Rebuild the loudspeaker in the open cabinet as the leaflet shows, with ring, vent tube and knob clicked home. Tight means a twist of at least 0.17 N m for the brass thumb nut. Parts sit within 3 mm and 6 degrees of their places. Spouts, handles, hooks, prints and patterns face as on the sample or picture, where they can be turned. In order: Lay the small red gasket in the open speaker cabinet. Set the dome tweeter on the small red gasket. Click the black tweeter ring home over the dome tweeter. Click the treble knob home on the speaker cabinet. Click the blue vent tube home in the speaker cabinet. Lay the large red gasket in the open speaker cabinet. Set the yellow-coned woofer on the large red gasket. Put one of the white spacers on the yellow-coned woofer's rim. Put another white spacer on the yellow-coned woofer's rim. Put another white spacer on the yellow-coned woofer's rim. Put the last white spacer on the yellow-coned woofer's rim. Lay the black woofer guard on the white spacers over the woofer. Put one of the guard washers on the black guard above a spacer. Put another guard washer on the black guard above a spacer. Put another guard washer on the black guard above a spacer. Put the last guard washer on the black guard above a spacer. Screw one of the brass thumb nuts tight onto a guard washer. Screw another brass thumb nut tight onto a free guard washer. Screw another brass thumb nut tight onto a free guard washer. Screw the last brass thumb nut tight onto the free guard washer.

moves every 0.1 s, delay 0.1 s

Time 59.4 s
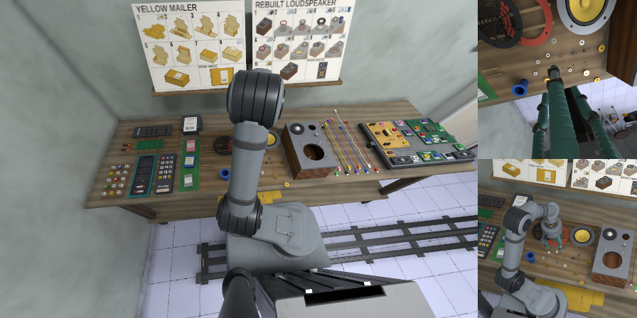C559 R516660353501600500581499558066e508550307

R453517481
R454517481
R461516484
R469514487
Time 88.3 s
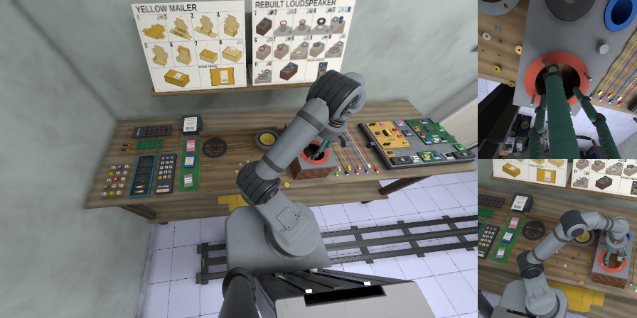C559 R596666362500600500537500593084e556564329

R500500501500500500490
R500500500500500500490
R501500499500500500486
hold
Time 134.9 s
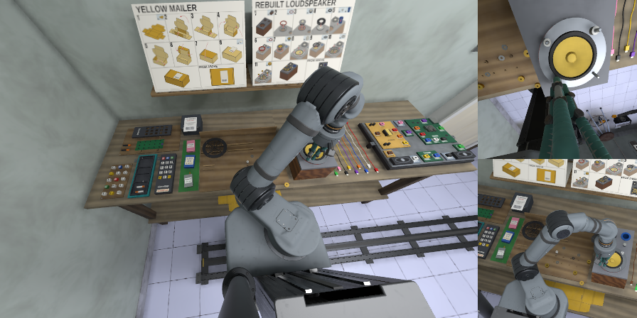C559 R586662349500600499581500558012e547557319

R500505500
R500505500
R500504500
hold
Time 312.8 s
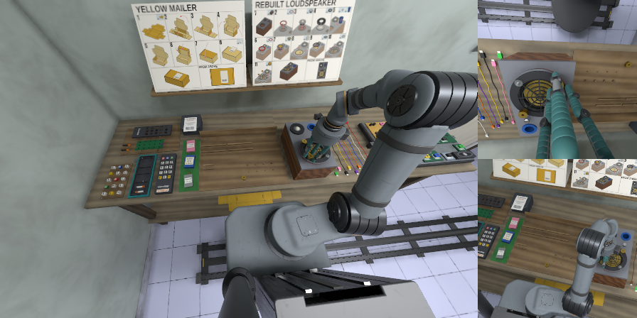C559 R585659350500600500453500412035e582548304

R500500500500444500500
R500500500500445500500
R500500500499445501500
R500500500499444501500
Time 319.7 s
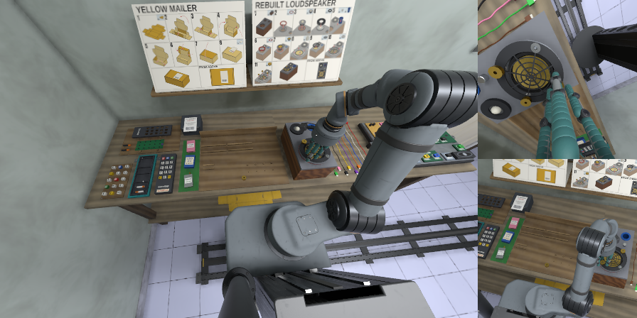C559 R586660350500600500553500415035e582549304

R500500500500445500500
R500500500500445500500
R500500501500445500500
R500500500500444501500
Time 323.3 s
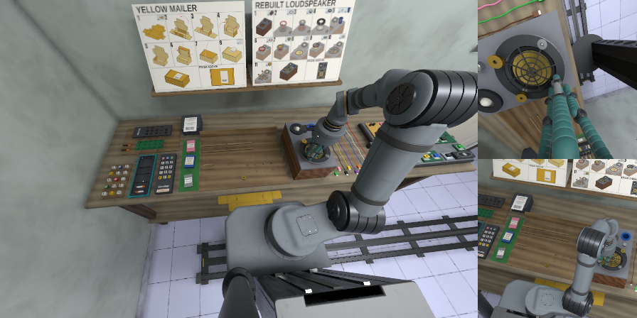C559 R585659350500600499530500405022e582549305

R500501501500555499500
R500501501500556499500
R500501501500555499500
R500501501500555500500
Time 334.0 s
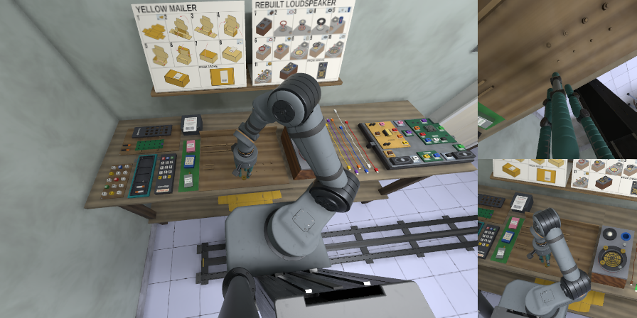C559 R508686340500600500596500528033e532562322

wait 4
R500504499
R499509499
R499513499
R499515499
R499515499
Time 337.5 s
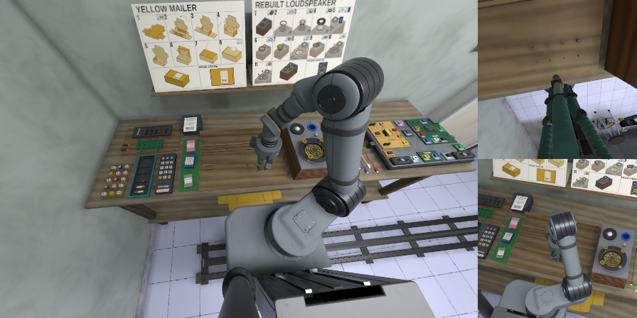C559 R535669343499600500572500570023e556549313

R550474506500474499500
R550475506500474499500
R550476507500474499500
R550477507499473499500
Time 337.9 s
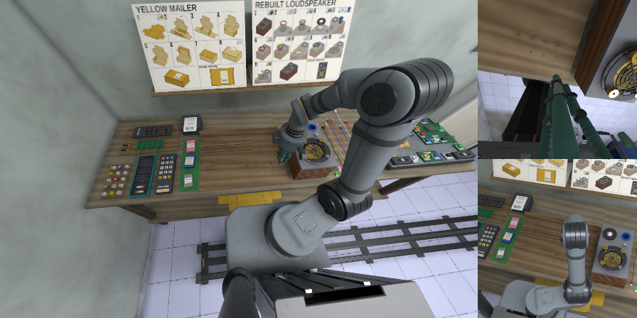C559 R556658346499600501540500592023e570545303

R551479507499473499500
R553480507500473499500
R553482507500473499500
R553484507500472499500
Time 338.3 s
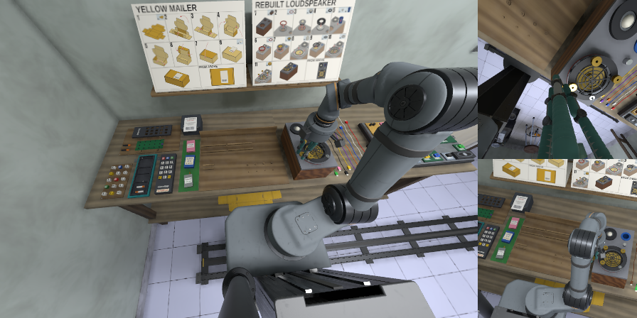C559 R578649348499600500501500600023e578544298

R553488508500472499500
R553492507501472499500
R547500506501475499500
R538508505500480499500
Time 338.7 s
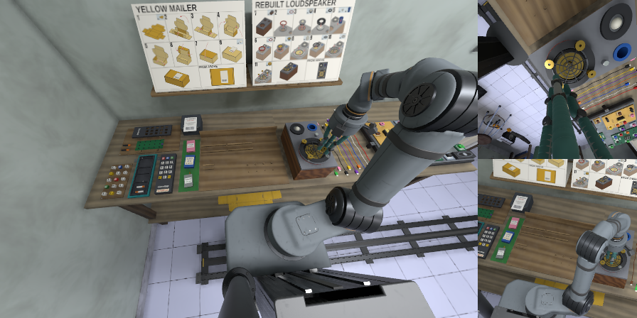C559 R600646351499600500461499592023e586546300

R525515504500487499500
R513519502501492499500e510509506
R505516501501496499500
R502510500
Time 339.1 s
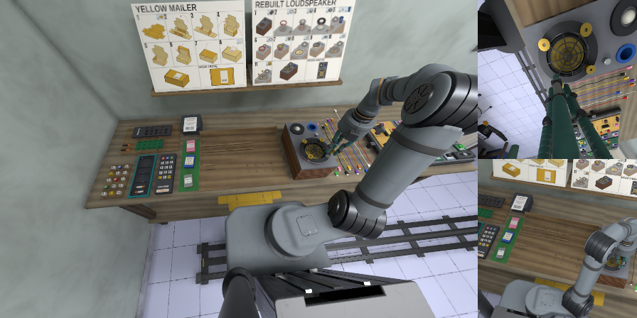C559 R608652352500600500449500586022e590550304

R500507500
R499507500
R500504500
hold
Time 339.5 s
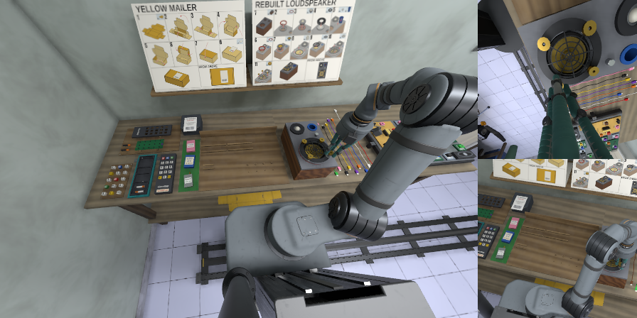C559 R608655352500600500449500586022e591550305

hold
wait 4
R500501500
R500503500
R500504500
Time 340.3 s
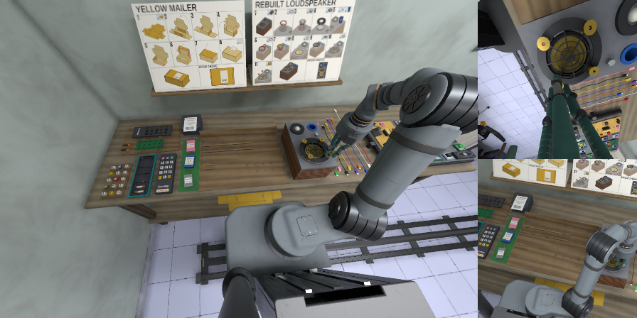C559 R608655352500600501449500586022e591550305

R500504499
R500504499
R500504500
R500505500
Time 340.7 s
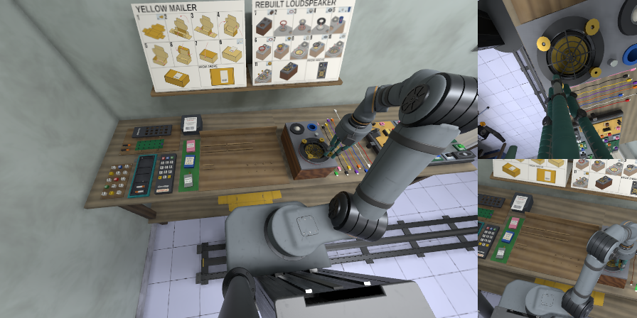C559 R608657352500600501449500586022e591551306

R500505500
hold
R500500500
hold
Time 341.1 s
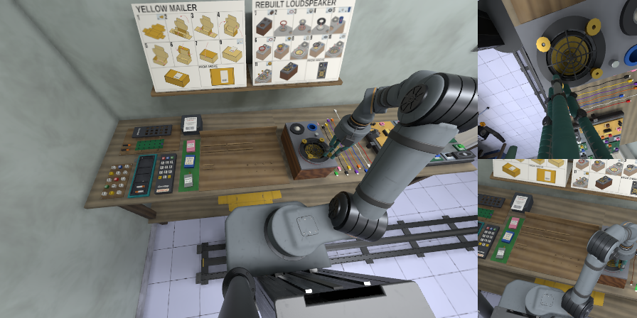C559 R608658352500600500449500586022e592551306

hold
hold
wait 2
R500500500500522500500
R500500500500544500500
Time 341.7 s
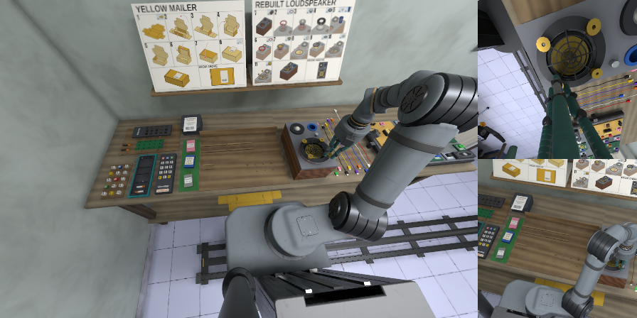C559 R608658352500600500460500592022e592551306

R500500500500553500500
R500500500500553500500
R500500500500554499500
R500500500500553499500
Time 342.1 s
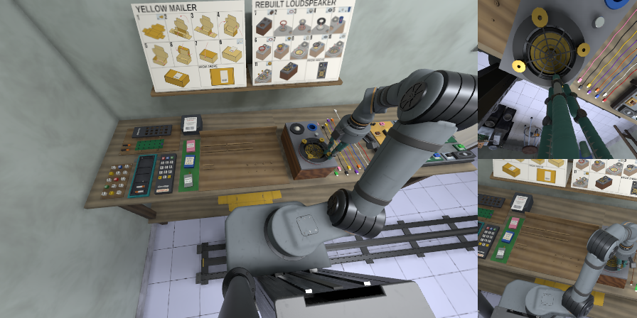C559 R608658352500600500537500593022e591550307

R500500500500553500500
R500500500500554500500
R500500500500553499500
R500500500500553499500e500501500
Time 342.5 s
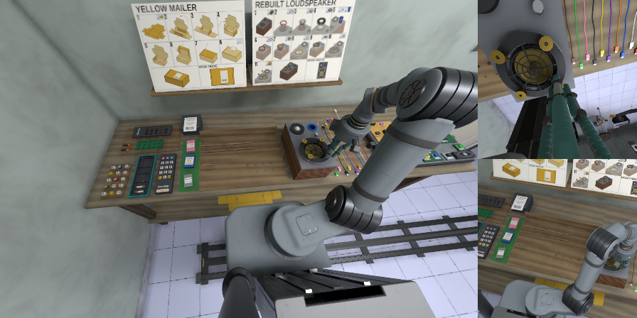C559 R608658352500600500592500539022e590550308

R500500500500554500500
R500500500500554500500
R500500500500554500500
R500500500500553500500
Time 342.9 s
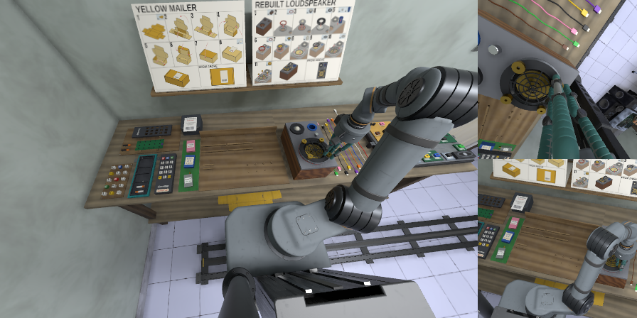C559 R608658352500600500592500460022e590550308

R500500500500553500500
R500500500500554499500
R499500500500553499500
R499500500500554500500
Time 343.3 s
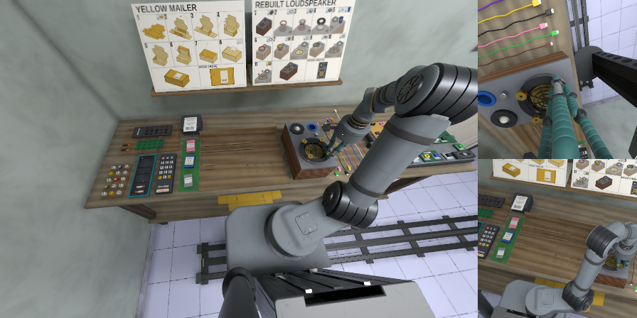C559 R608658352500600500535500406022e589549309

R499500500500553500500
R499500500500553499500
R499500501500554499500e499500501
R499500501500554500500
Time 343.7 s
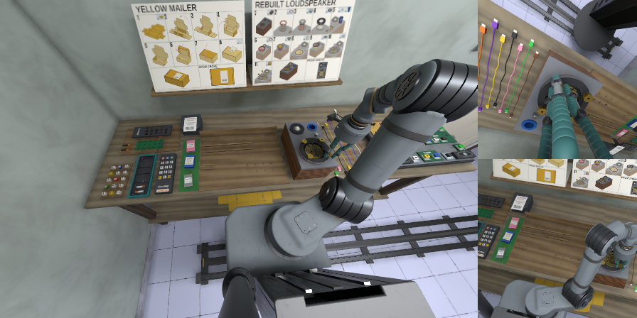C559 R608659352500600500457500410022e589548310

R499500501500553500500
R499500501500553499500
R500500501500553500500
R500500501500554500500
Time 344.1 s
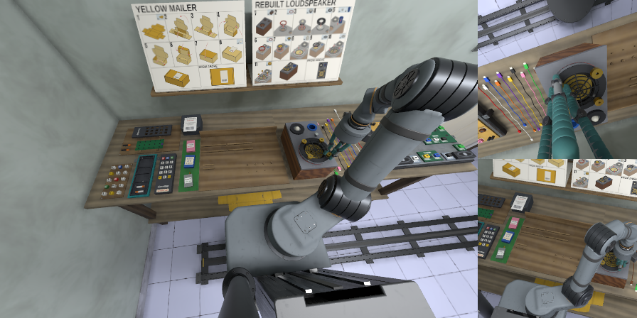C559 R608659352499600500405500468022e588548311

R500500501500553499500
R500500501500550500500
R500500501500532500500
hold
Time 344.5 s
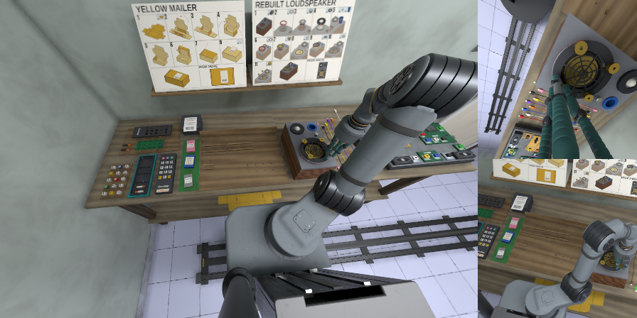C559 R608659352500600501406500533022e586547312

hold
hold
R500500501500478500512
R500500501500456500500
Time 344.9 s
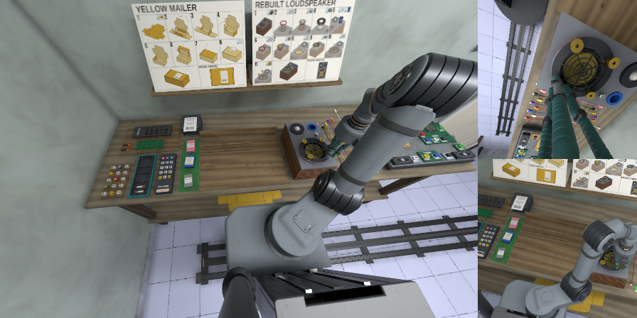C559 R608659352500600501405500531022e586547313

R500500501500446500500
R500501500500445500500e506503496
R500500500500446500500
R501500499500446501500
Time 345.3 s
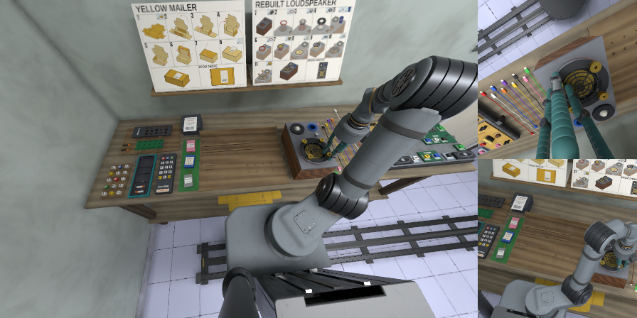C559 R608659352500600500416500446035e588548311

R500500499500447501500
R500500500500446501500
R500500500500446500500
R500500500500446500500
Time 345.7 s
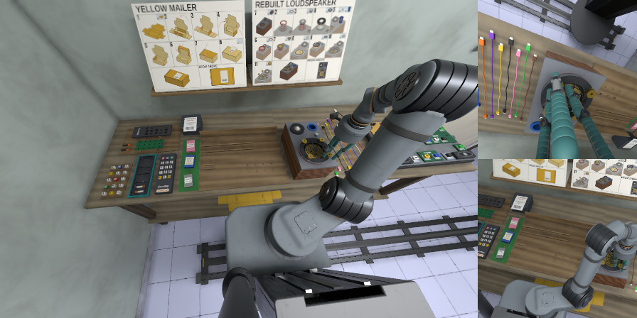C559 R608659352500600500481500402035e589548310

R500500500500446500500
R500500500500446501500
R500500500500446501500
R500500500500447501500e504503496
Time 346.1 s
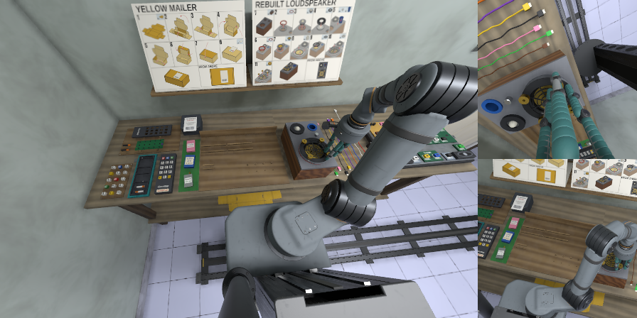C559 R608659352500600500558500418035e589549310

R500500500500447500500
R501500500500447500500
R500500500500446501500
R500500500500446501500
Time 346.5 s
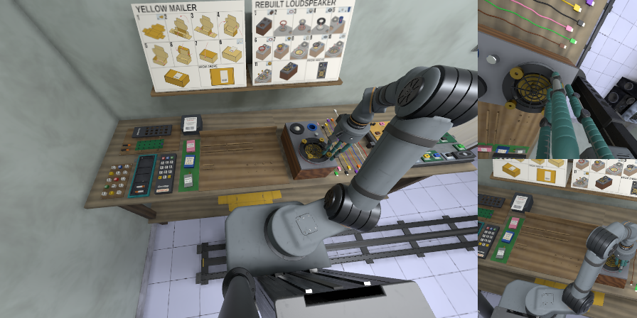C559 R608659352500600500599500485035e590550308

R500500500500446501500
R500500500500446500500
R500500500500447500500
R500500500500446500500
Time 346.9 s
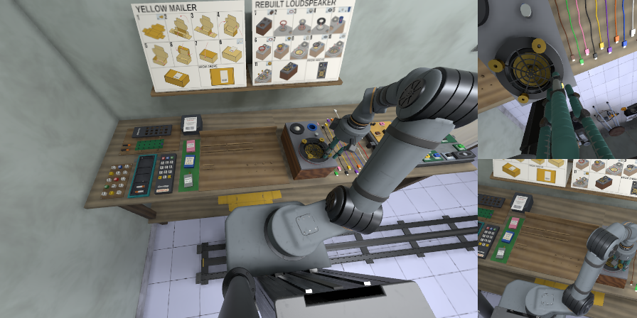C559 R608658352500600500579500561035e591550307

R500500500500446500500
R500500500500446500500
R500500500500447500500
R500500500500446500500
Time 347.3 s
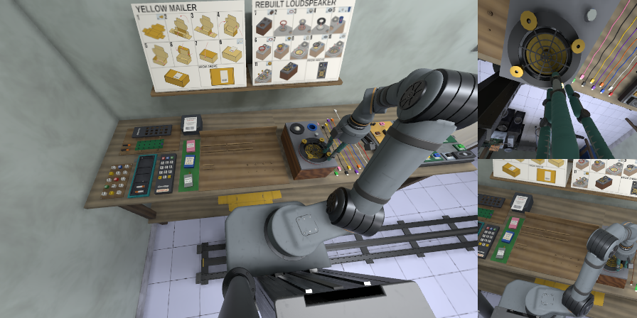C559 R608659352500600501511499599035e591550307

R500500500500447500500e503504498
R500500500499454500481
R500500500500491500500
R500500501500532500500
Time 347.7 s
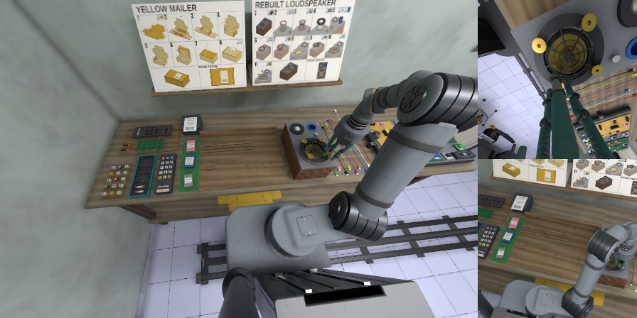C559 R608659352500600500455500589033e592551307

R500500500500552500500
R500500500500556500500
R500500500500556500500
R500500500500556500500
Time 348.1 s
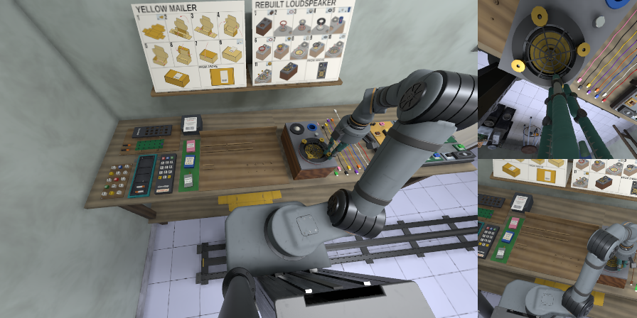C559 R608659352500600500527500596023e591551307

R499500500500556500490
R499500501500555500500
R500500501500555499500e500501500
R500500501500555499500
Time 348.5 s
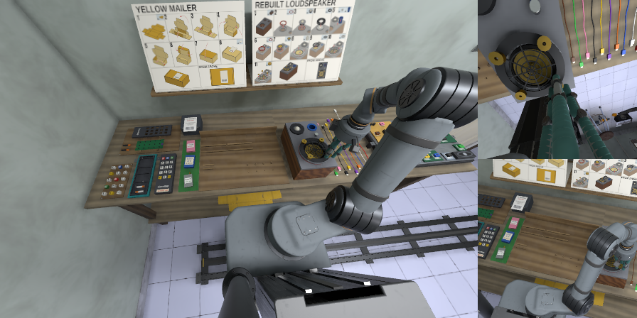C559 R608659352500600500594500535023e591550308

R500500501500555500500
R500500501500556500500
R500500501500555499500
R500500501500555499500
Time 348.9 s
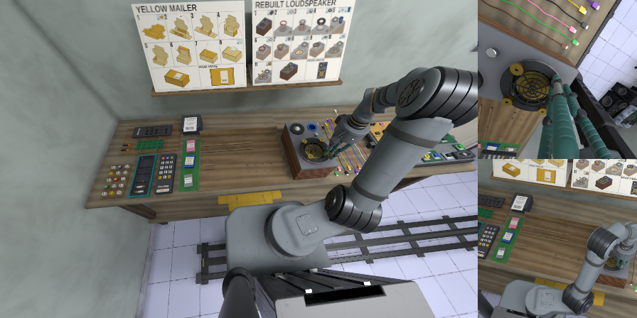C559 R608659352500600499593500464023e591550309

R500500501500555499500
R500500501500556499500
R500500501500556499500
R500500501500555499500
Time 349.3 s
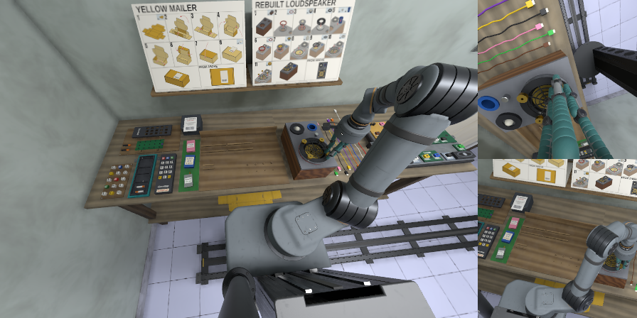C559 R608659352499600500536500407022e590549310

R500500501500555499500
R500500501500555499500e499500501
R500500501500555499500
R501500500500555499500
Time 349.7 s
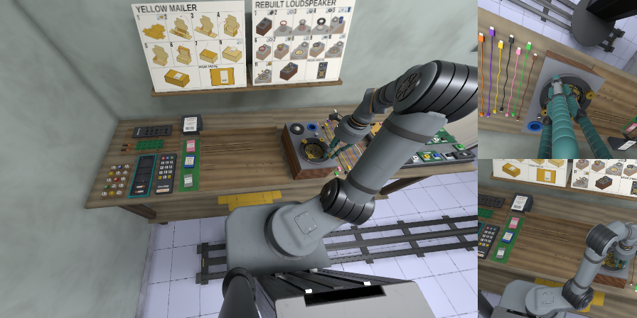C559 R608659352499600500447500415022e589549311

R500500500499555499500
R500500500499555499500
R500500500500555499500
R500500500500555499500
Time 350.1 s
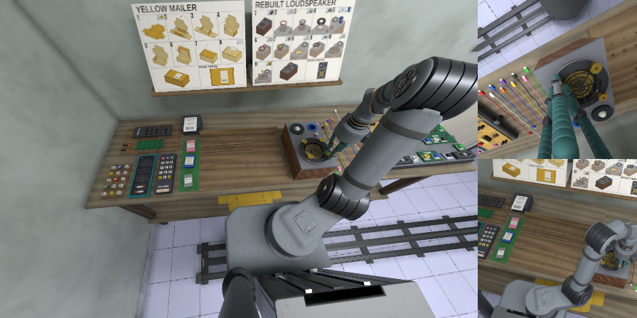C559 R608659352500600501402500481022e587548312

R500500500500556500500
R500500500499552500500e498500502
R500500500499532500500
R500500500500511500500
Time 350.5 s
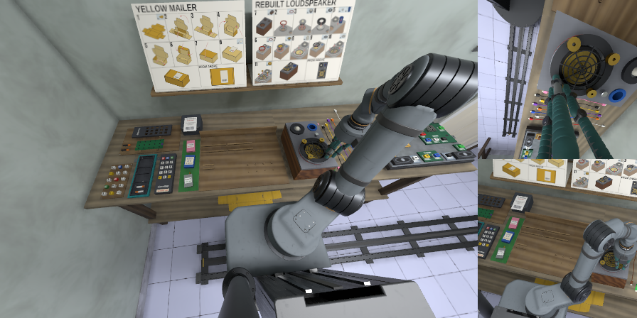C559 R608659352500600500412500547022e586547313

R500500500500502500500
hold
R500500500500496500512
R500500500500477500500
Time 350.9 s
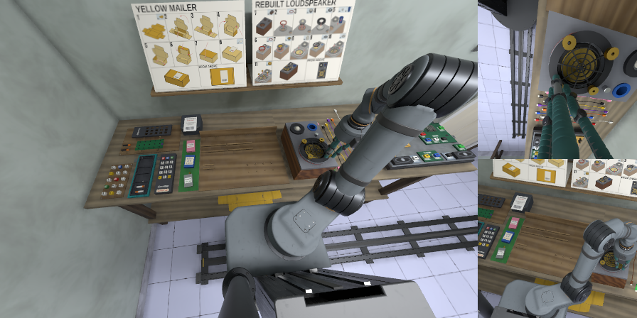C559 R608659352500600500413500548022e586547313

R500500500500456500500
R500500500500446500500
R500500499500445501500
R500500500500445501500
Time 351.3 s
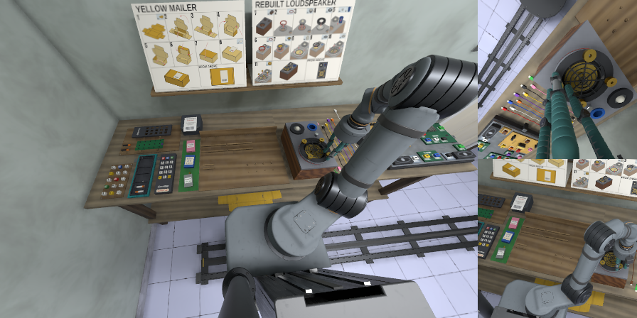C559 R608659352500600500403500477035e587548312

R500500500500444500500
R500500500500444500500
R500500500500444501500
R500500500500445501500e506503495
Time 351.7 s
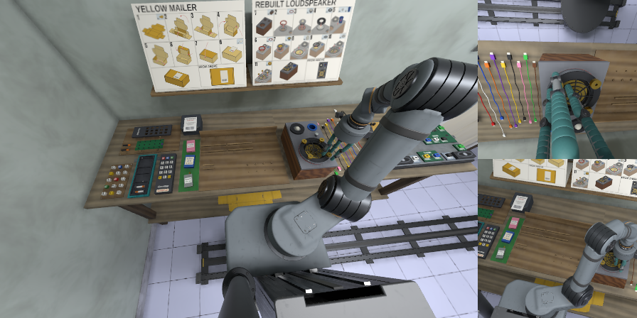C559 R608659352500600499452499412035e589548311

R500500500500445501500
R501500499500445501500
R500500500501445501500
R500500501501445500500
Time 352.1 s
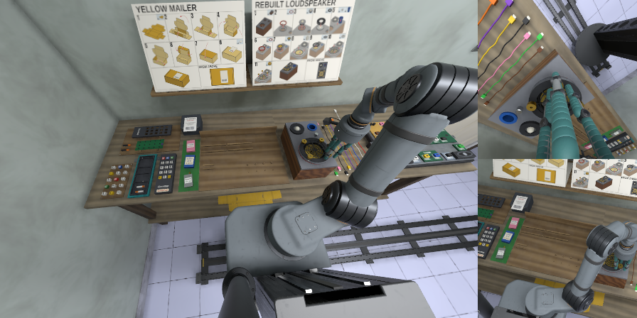C559 R608659352500600500531500405035e590549309

R500500500500444500500
R500500500500445500500
R500500500500444501500
R500500500500444501500
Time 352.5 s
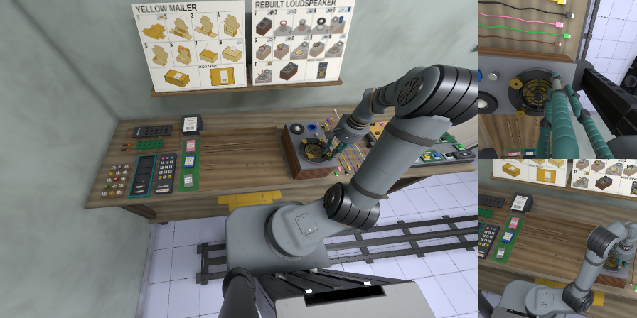C559 R608659352500600500592500460035e590550309

R500500500500445500500
R500500500500445500500
R500500500499445500500
R500500500499445500500
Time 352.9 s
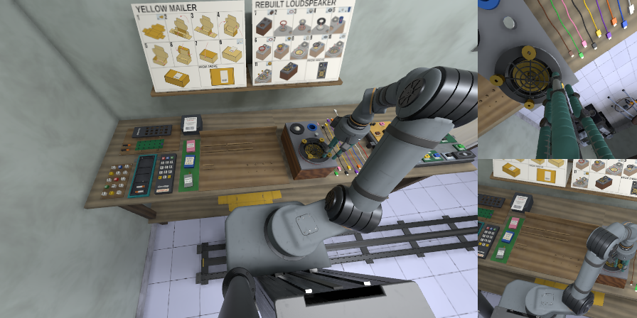C559 R608659352501600500592500540035e591550308

R500500500500444501500
R500500500500444501500e503503495
R500500500500445500500
R500499500500445500500
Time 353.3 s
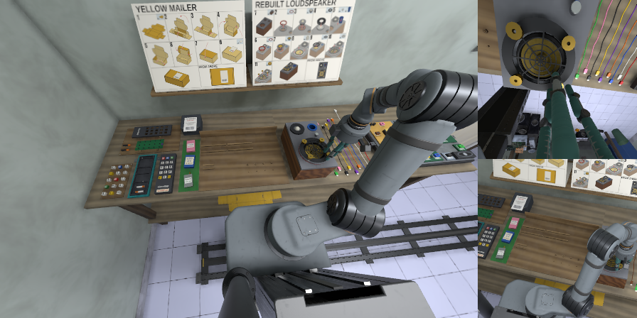C559 R608659352500600500533500595035e591551307

R500500500500444501500
R500500500500445501500
R500500500500452500481
R500500500500490500500
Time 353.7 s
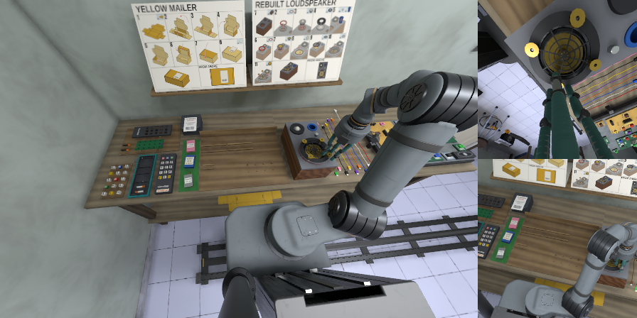C559 R608659352500600500455500590034e592551307

R500500500500532500500
R500500500500552499500
R500500500500556499500
R500500500500555500500
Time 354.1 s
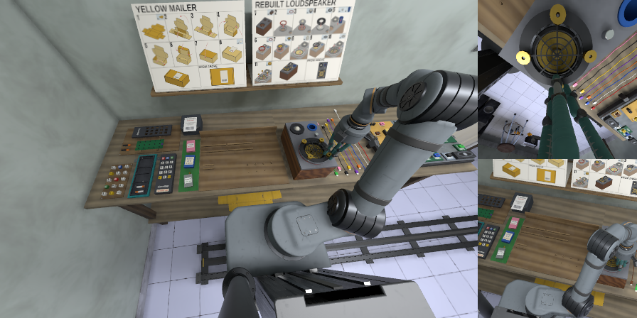C559 R608659352501600500506500600023e591551307

R500500500500555500500e501501499
R500500500500556500490
R500500500500555500500
R500500500500555499500
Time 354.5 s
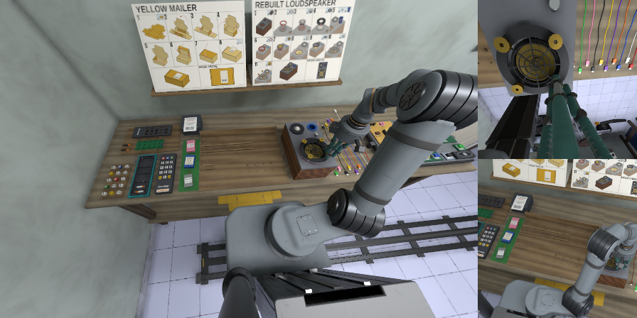C559 R608659352500600500584500555023e591551308

R500500500500555499500
R500500500500555500500
R500500501500555500500
R500500501500555499500
